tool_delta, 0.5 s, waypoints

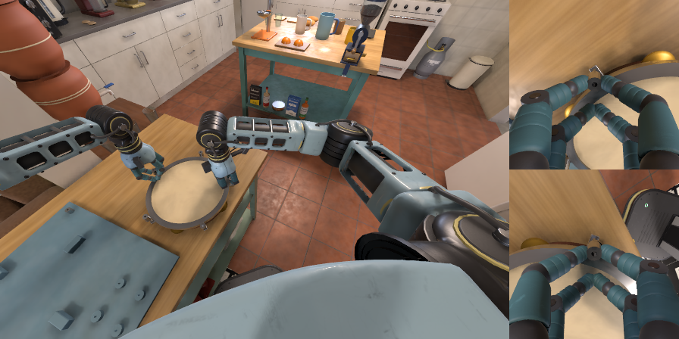R -95 487 299, 0 100 0, 52 0 -85, 8, tips 18 -12 130, 19 12 130, -19 4 130, -19 -5 130. L -344 486 326, -1 100 0, 88 1 47, 8, tips 19 13 130, 19 -12 130, -19 -4 131, -19 6 131. Base. Head -18 54. Camera 549, 0 82 58, 100 0 0

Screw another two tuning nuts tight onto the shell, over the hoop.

R500494500499500537492t500521490i500469480m500470478r500530479 L500493500499500543492t500480489i501531480m500533476r500468477 B500500500
